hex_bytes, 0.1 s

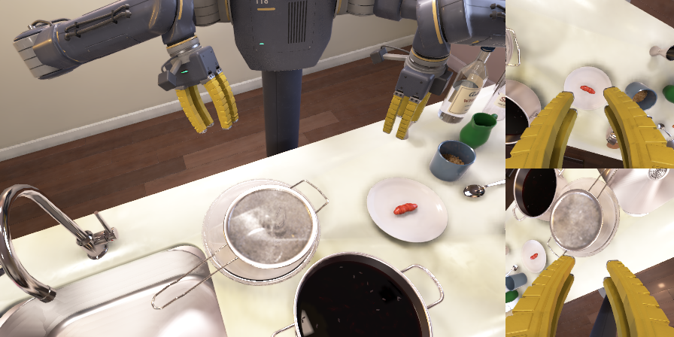R -110 455 493, 27 89 -36, -88 38 28, 46. L 293 498 509, 0 100 0, 66 0 75, 43. Camera 1665, -6 78 63, 100 8 0

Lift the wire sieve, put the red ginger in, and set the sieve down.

8BD83F8D887B83989D9747857DD8BA7EC7FF7089E2
